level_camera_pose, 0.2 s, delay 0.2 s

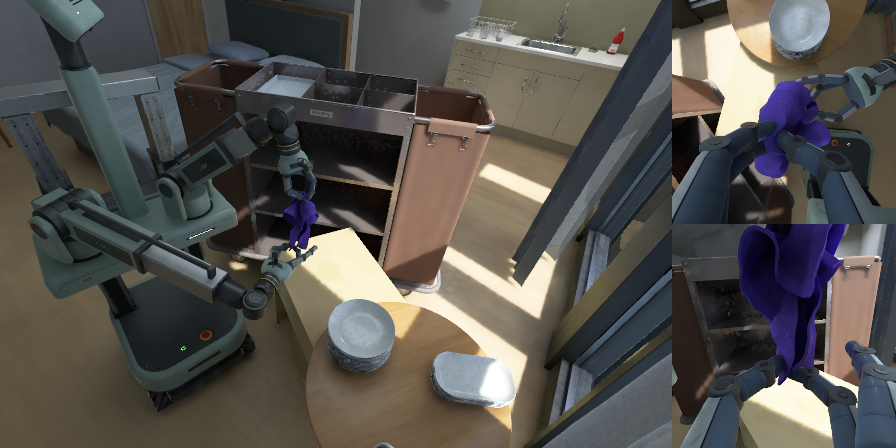R -96 751 776, 30 1 95, 95 2 -30, 30, tips 0 -6 143, 12 74 147, -12 8 143. L -69 597 828, 20 98 -9, -76 10 -65, 0, tips 0 -1 143, 12 -16 146, -12 -21 145. Camera 1594, 4 64 76, 100 -6 0
R476688444530501595595502470030t500500500i500500500m500500500 L483649457520598491424510435000t500500500i500500500m500500500

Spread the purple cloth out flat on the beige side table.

R469680436540528587591501458015t500507497m500489496 L483649457520598491424510436000t500475482i500521491m500519494
